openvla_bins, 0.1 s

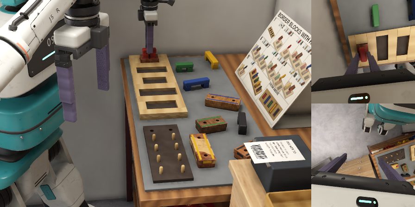R -139 -10 883, -2 86 50, 36 -46 81, 128. L -26 -226 1755, -2 86 51, 13 50 -85, 33. Base. Camera 1591, 2 -87 -50

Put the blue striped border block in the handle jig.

128 128 128 128 128 128 255 129 123 124 128 128 128 65 128 128 128
